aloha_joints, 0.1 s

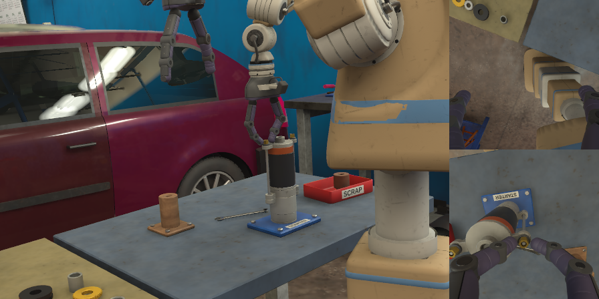R joints 118 20 -112 116 -68 18 128, 341 -168 232, 0 0 -100, 56 83 0, 15, tips 0 -17 146, 0 16 147. L joints 159 28 -122 115 -71 54 -102, 301 240 426, 0 0 -100, 0 -100 0, 126, tips 0 75 146, 0 -74 147. Torso joints 561. Base. Camera -159 1047 470, 44 -88 -19, -90 -43 -7
[2.772, 0.496, -2.137, 2.008, -1.242, 0.949, -1.774, 1.00, 0.000, 0.075, 0.146, 0.000, -0.074, 0.147, 2.061, 0.354, -1.951, 2.020, -1.193, 0.314, 2.238, 0.12, 0.000, -0.017, 0.146, 0.000, 0.016, 0.147, 0.561, 0.000, 0.000, 0.000]

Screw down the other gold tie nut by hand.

[2.772, 0.495, -2.137, 2.008, -1.242, 0.949, -1.774, 1.00, 0.000, 0.075, 0.146, 0.000, -0.074, 0.147, 2.078, 0.349, -1.979, 2.026, -1.163, 0.317, 1.835, 0.12, 0.000, -0.017, 0.146, 0.000, 0.016, 0.147, 0.561, 0.000, 0.000, 0.000]
